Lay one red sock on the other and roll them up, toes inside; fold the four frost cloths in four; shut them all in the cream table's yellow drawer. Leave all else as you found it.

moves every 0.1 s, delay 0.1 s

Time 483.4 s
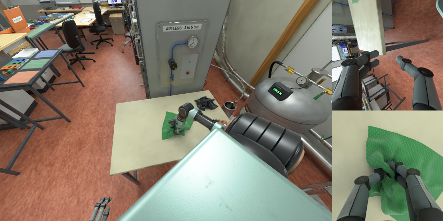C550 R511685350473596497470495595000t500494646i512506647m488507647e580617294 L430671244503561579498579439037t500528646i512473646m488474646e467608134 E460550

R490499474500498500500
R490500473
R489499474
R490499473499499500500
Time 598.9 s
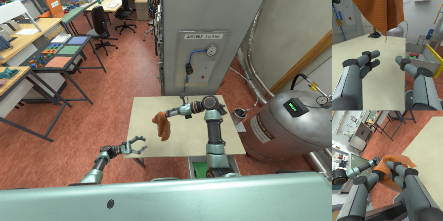C555 R498631329413549506541563566000t500492645i512504648m488500646e552629250 L461691309595511530530501405034t500526645i512475646m488475646e421628237 E497555

hold
hold
hold
hold
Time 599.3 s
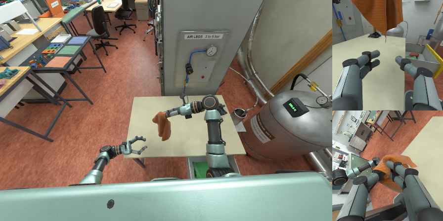C555 R498631329413549506541563566000t500492645i512504648m488500646e552629250 L461690309595511530530501405034t500526645i512475646m488475646e421628236 E497555

hold
hold
hold
hold
hold
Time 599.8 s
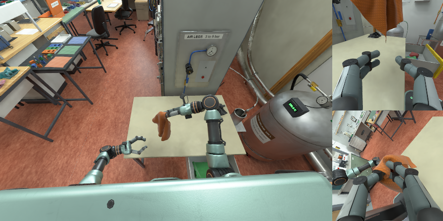C555 R498631329413549506541563566000t500492645i512504648m488500646e552629250 L461690309595511530530501405034t500526645i512475646m488475646e421628236 E497555

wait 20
L505499501
L510499503500499499500
L515499505501499498500
L517499505501499498500
L519499506501499498500
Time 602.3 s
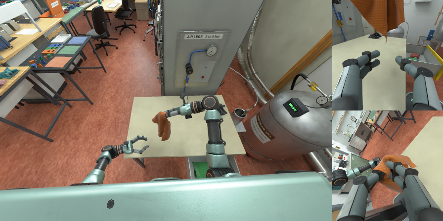C555 R498631329413549506541563566000t500492645i512504648m488500646e552629250 L464690310595509531531500405034t500526645i512475646m488475646e423629237 E497555

L519499506500498498500
L519499507501499497500
L518498506501499498500
L514498505501499498500
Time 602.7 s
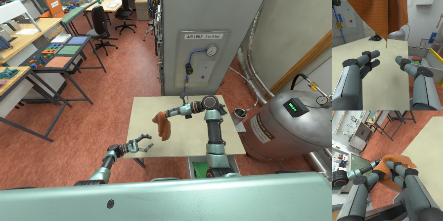C555 R498631329413549506541563566000t500492645i512504648m488500646e552629250 L472690313594506533533500405034t500526645i512475646m488475646e428629240 E497555

L510499502
L505499501
hold
L501499499
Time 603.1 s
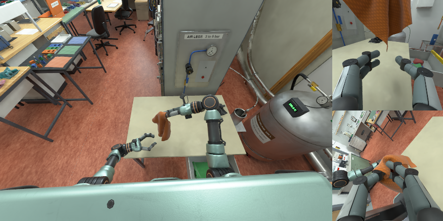C555 R498631329413549506541563566000t500492645i512504648m488500646e552629250 L476690315594504533533500406034t500526645i512475646m488475646e430629242 E497555

hold
hold
R501496499 L501496499501500498500
R501493499 L502493500501500497500
R500490499 L503490501501500496500
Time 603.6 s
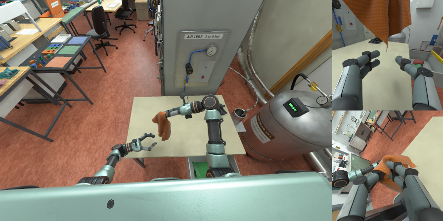C555 R498630329413549506541563566000t500492645i512504648m488500646e552629250 L476689315594502533533501406034t500526645i512475646m488475646e430629242 E497555

R500488498 L504489501502500495500
R500487498 L504488501503500493500
R500487498 L504487501503500493500
R500487499 L504487501502500494500
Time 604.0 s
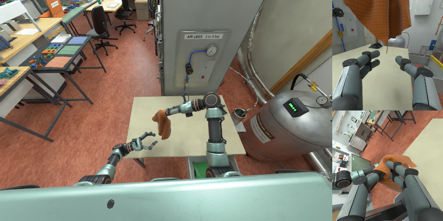C555 R498626329413549506541563566000t500492645i512504648m488500646e552629252 L478685316594494533534500406034t500526645i512475646m488475646e431629244 E497555

R500486499 L505488500502500494500
R500486499 L505488500502500493500
R500487499 L505487501502500493500
R501487499 L505487501502500494500
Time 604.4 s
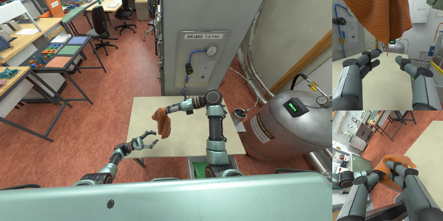C555 R498621329413549506541563566000t500492645i512504648m488500646e551628254 L479680317593485533534500406034t500526645i512475646m488475646e432629245 E497555

R501487499 L504488501503500494500
R500487498 L504488501503500494500
R500488498 L504487501502500494500
R500490499 L504490500501500495500
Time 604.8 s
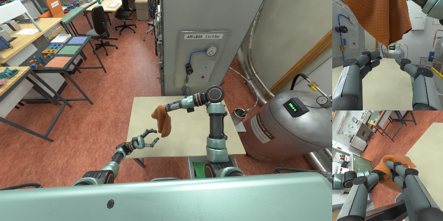C555 R498616329413549506541563566000t500492645i512504648m488500646e551628256 L481675317591476533534501406034t500526645i512475646m488475646e434628248 E497555

R500492499 L503493499501500496500
L502495500501500498500
hold
L500499499
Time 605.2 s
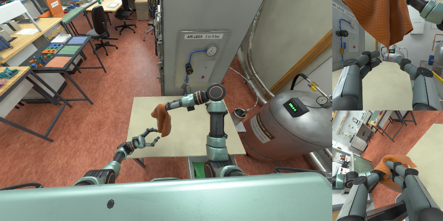C555 R498614329413549506541563566000t500492645i512504648m488500646e551627257 L482673318590471532534500406034t500526645i512475646m488475646e435628248 E497555

hold
hold
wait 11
L504497500
L508496501
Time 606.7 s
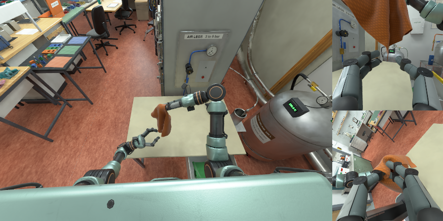C555 R498614329413549506541563566000t500492645i512504648m488500646e551627257 L482673318590471532534500406034t500526645i512475646m488475646e435628249 E497555

L512496503
L514496503
L515495504
L515495504
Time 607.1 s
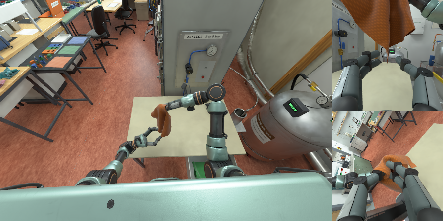C555 R498614329413549506541563566000t500492645i512504648m488500646e551627257 L486672319590471532534500406034t500526645i512475646m488475646e437628248 E497555

L512495503
L508496501
L504498500
hold
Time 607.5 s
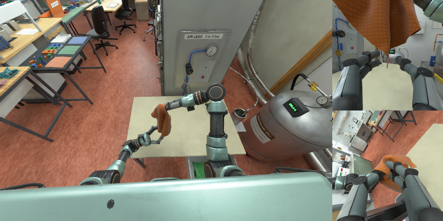C555 R498614329413549506541563566000t500492645i512504648m488500646e551627257 L491670321590471532534500406034t500526645i512475646m488475646e439628248 E497555

hold
hold
Lt500496500i500505500m500505500
hold
Lt500496500m500505500
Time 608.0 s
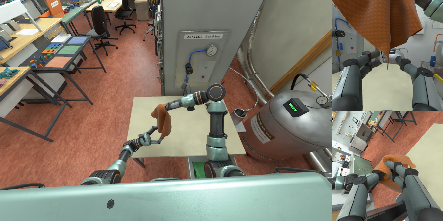C555 R498614329413549506541563566000t500492645i512504648m488500646e551627257 L491670321590471532534500406033t500525645i512476646m488475647e440628248 E497555

Lt500496500i500505500m500505500
Lt500496500i500505500m500505500
Lt500496500m500505500
Lt500496500i500505500m500505500
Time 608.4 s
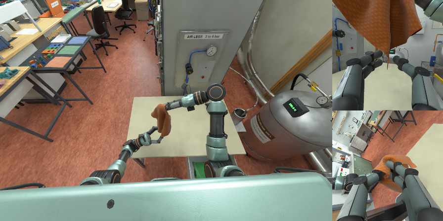C555 R498614329413549506541563566000t500492645i512504648m488500646e551627257 L491670321590471532534500406021t500520645i512482646m488482647e440628248 E497555

Lt500496500i500505500m500505500
Lt500496500i500505500m500505500
Lt500496500i500505500m500505500
Lt500496500i500505500m500505500
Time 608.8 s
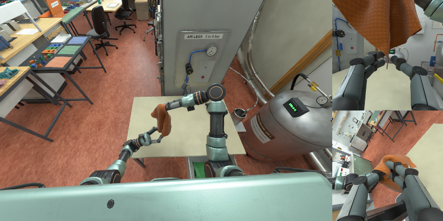C555 R498614329413549506541563566000t500492645i512504648m488500646e551627257 L491670321590471532534500406011t500515645i512487647m488488647e440628248 E497555

Lt500496501i500505500m500505500
Lt500496501i500505500m500505500
Lt500496500i500504500m500504500
Lt500494500i500505500m500505500
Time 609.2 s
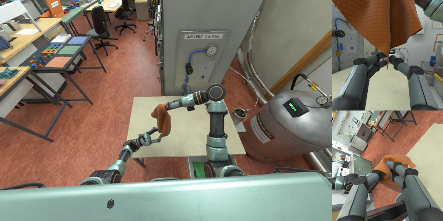C555 R498614329413549506541563566000t500492645i512504648m488500646e551627257 L491670321590471532534500406000t500511646i512493647m488493647e440628248 E497555

Lt500494500i500505500m500506500
Lt500493499i500506499
Lt500488495i500509496m500510496
Lt500479489i500517492m500518491
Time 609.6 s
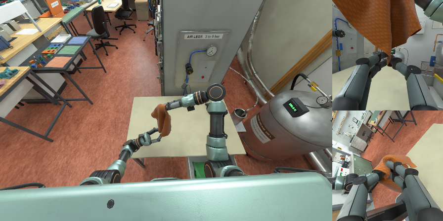C555 R498614329413549506541563566000t500492645i512504648m488500646e551627257 L491670321590471532534500406000t500509647i512495648m488494649e440628248 E497555

Lt500472483i500523488m500524487
Li500522488
Lt500474484
Lm500521488
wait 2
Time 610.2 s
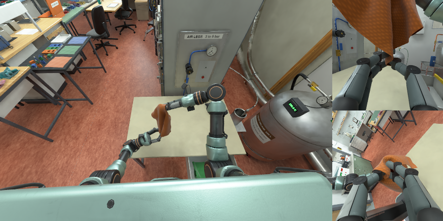C555 R498614329413549506541563566000t500492645i512504648m488500646e551627257 L491670321590471532534500406000t500506646i512496647m488497648e440628248 E497555

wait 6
R503499502501500500500 L500497499496501500500
R506500506502499500500 L499495499491502499500
R509501509503498500500 L497494499486503499500
R510502510504497501500 L497493499483503499500
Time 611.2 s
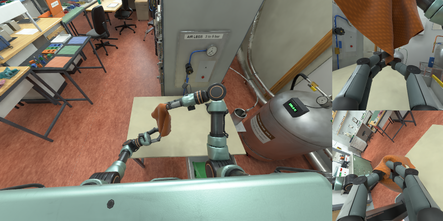C555 R499614330413549506540562567000t500492645i512504648m488500646e553627258 L491669321591473533532494406000t500506646i512496647m488497648e440629245 E497555

R510502511504497501500 L497492499482504499500
R510503511504497500500 L497492499481504498500
R510504510504498500500 L496492500481504498500
R509504509504498500500 L496492499481503499500
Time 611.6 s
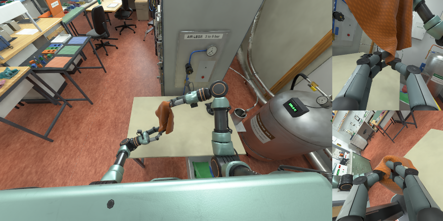C555 R503615335413548505537559572000t500492645i512504648m488500646e559626262 L490667321592480534527470408000t500506646i512496647m488497647e439630238 E497555

R509505508504497500500 L496492499481504499500
R509504507505497500500 L497492499481504498500
R509505507505497500500 L497491500481504498500
R509506506504498500500 L497491500481504498500
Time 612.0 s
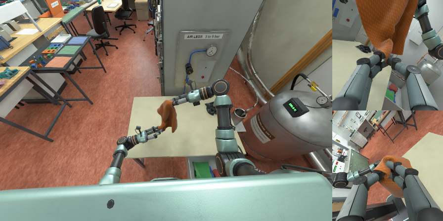C555 R507617339412548505534554577000t500492645i512504648m488500646e563624265 L489664321594487533521446419000t500506646i512497647m488498647e438631234 E497555

R509507506504497500500 L497491499481504499500
R509507505504497500500 L497492500482504499500
R508506504504497500500 L497491500481504499500
R507507503504498500500 L497491500481504498500
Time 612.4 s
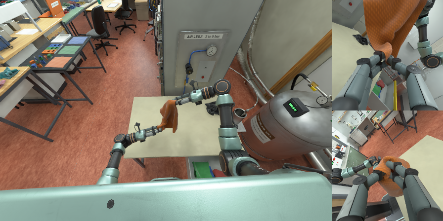C555 R511620342412548504530550581000t500492645i512504648m488500646e567623266 L487661321595494530516426435000t500506646i512497647m488498647e436631231 E497555

R507507503505497500500 L497491499481504498500
R508508502504497500500 L497491499481504498500
R508508502504497500500 L497491500481504499500
R507508501504497500500 L497492500481504499500
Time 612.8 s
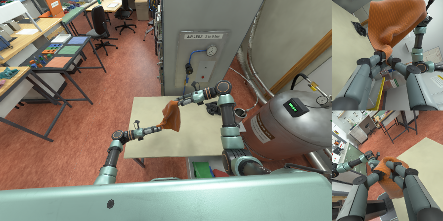C555 R514624343412547503527545585000t500492645i512504648m488500646e570623267 L486658321597499526511411456000t500506646i512497647m488498647e435631232 E497555

R506508500505497500500 L497491500481504499500
R506508500505497500500 L497491499481504498500
R506509499505497501500 L497491499481502499500
R506509499505497502500 L497490499481500500500
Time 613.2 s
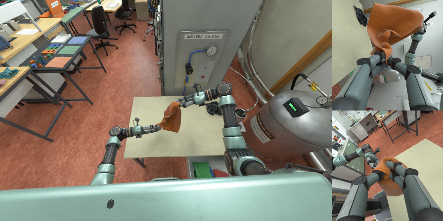C555 R517627344412547502523540589000t500492645i512504648m488500646e572623266 L485655322598503520507402481000t500506646i512497647m488499647e433631233 E497555

R506510498506497502500 L497490499481498501500
R506510497506497502500 L498491499481498502500
R506511495506496502500 L498491499481498502500
R506512495507496502500 L497490500480498502500
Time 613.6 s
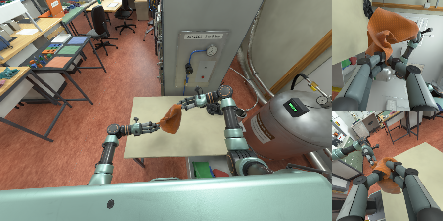C555 R519632344410544502518533593000t500492645i512504648m488500646e574623265 L484651322598510519508401508000t500505646i512497647m488499647e432631232 E497555

R505513495507497502500 L497490500481498501500
R505515494507497502500 L497490500481498501500
R505515493506496502500 L497490499481497502500
R505514492506496501500 L498490499481497502500
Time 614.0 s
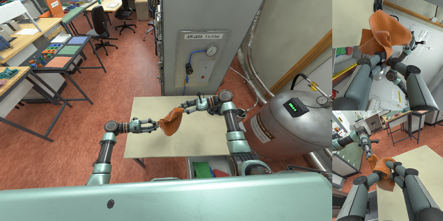C555 R521637342409541501513525596000t500492645i512504648m488500646e576623262 L483648322597517518510407535000t500505645i512497647m488499647e431630232 E497555

R505515491506497501500 L498490499480498502500
R505516491507497502500 L498489500480498501500
R504517491507496502500 L497489499481498501500
R504517490506496502500 L498490499481498501500
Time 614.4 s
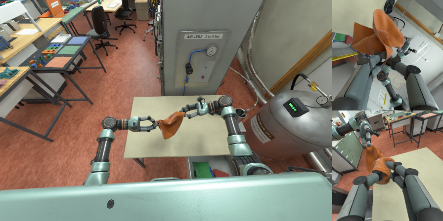C555 R524644339408539500507516598000t500492645i512504648m488500646e577624259 L482644322596525516511420559000t500505645i512497647m488499646e430630233 E497555

R504518488506496502500 L498489500480498502500
R504518488507497502500 L498489500480498502500
R503518487507497502500 L497490499481498502500
R503518487506497502500 L497490499482498501500
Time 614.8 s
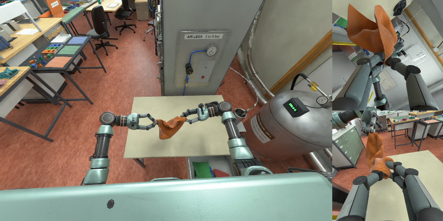C555 R525652335407537499502507600000t500492645i512504648m488500646e578625256 L481641322595531511511440579000t500505645i512498647m488500646e430630236 E497555

R503514489505497501500 L498491499485498501500
R502510492504498501500 L499494499489499501500
R500505496 L499496500494499501500
hold
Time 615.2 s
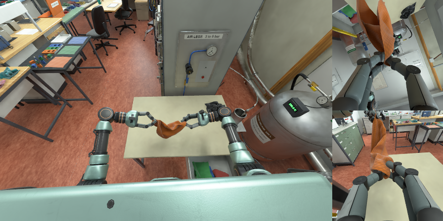C555 R526658331406535498498500600000t500492645i512504648m488500646e579625253 L480637322594534506510458590000t500505645i512498647m488500646e429629240 E497555

L500499499
R500498499
hold
hold
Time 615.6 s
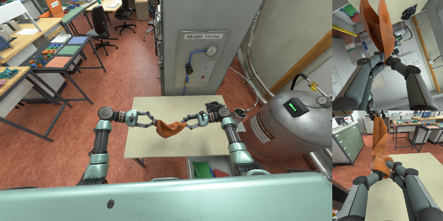C555 R526658331406534498498500600000t500492645i512504648m488500646e579626253 L480637322594535506509460591000t500505645i512498647m488500646e429629240 E497555

hold
hold
hold
hold
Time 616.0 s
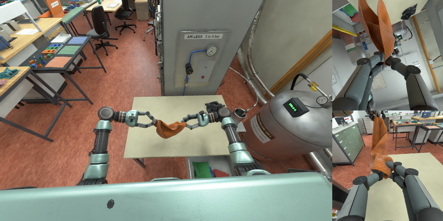C555 R526658331406534498498500600000t500492645i512504648m488500646e579626253 L480637322594535506509460591000t500505645i512498647m488500646e429629240 E497555

hold
hold
hold
hold
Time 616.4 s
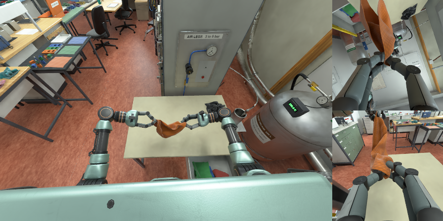C555 R526658331406534498498500600000t500492645i512504648m488500646e579626253 L480637322594535506509460591000t500505645i512498647m488500646e429629240 E497555

hold
hold
hold
hold
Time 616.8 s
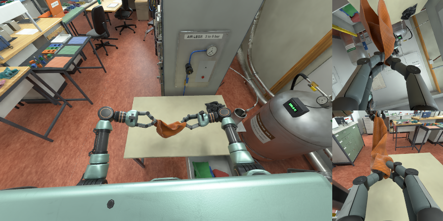C555 R526658331406534498498500600000t500492645i512504648m488500646e579626253 L480637322594535506509460591000t500505645i512498647m488500646e429629240 E497555

hold
hold
hold
hold
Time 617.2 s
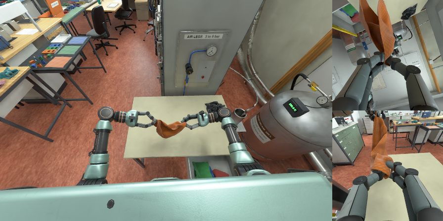C555 R526658331406534498498500600000t500492645i512504648m488500646e579626253 L480637322594535506509460591000t500505645i512498647m488500646e429629240 E497555

R499500499t500521488i500481490m500487492
R499501499t500506495i500497495m500502497
R499503499t500488499i500515498m500517500
R499504499t500481501i500520499m500522501
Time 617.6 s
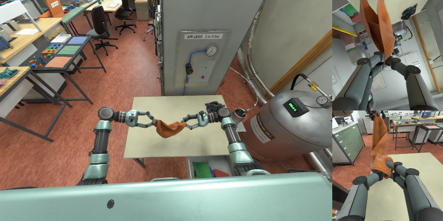C555 R526659331406534498498500600000t500493644i512505647m488503645e578626253 L480637322594535506509460591000t500505645i512498647m488500646e429629240 E497555

R498505499t500479502i500522500m500524502
R498505499t500489501i500512501m500513501
R497507498t500497500i500504500m500505500
R497508498
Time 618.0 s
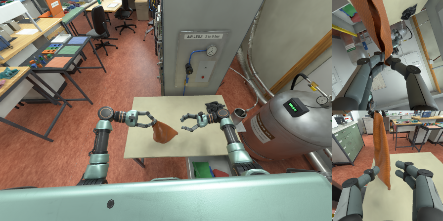C555 R525661331406534498498500600036t500473645i512526646m488526647e577626254 L480637322594535506509460591000t500505645i512498647m488500646e429629240 E497555

R498505499
hold
hold
hold
